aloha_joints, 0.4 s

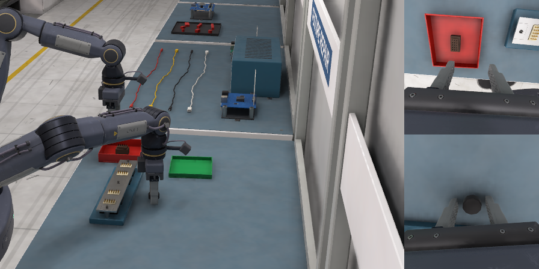R joints -1 59 40 63 -52 82 -136, 581 -49 15, 0 0 -100, -2 -100 0, 48. L joints -13 21 -7 85 -18 77 -2, 478 229 127, 0 0 -100, -21 -98 0, 60. Torso joints 416. Camera 470 -1727 886, 13 92 -38, 99 -13 3
[-0.226, 0.364, -0.129, 1.489, -0.310, 1.340, -0.031, 0.54, -0.010, 1.034, 0.702, 1.098, -0.908, 1.439, -2.380, 0.44, 0.416]

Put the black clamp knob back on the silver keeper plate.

[-0.226, 0.364, -0.129, 1.489, -0.310, 1.340, -0.031, 0.54, -0.011, 1.034, 0.702, 1.096, -0.907, 1.441, -2.381, 0.10, 0.416]
